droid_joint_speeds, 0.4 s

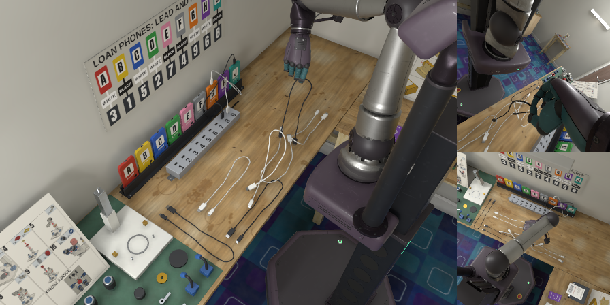R joints 53 12 37 101 16 99 -142, 346 -52 354, 0 0 -100, -59 81 0, 0, tips 18 39 107, 19 51 108, 7 45 63, -10 43 56, -22 42 51. Torso joints 685. Base. Camera -175 811 1168, 45 -47 -76, -72 -69 0

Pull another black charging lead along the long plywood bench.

[0.03, 0.09, -0.04, -0.10, -0.08, 0.05, -0.05, 1.00, 0.000, 0.000, 0.000, 0.000, 0.000, 0.000, 0.000, 0.000, 0.000, 0.000, 0.000, 0.000, 0.000, 0.000, 0.000, 0.000, 0.000, 0.000, 0.000]
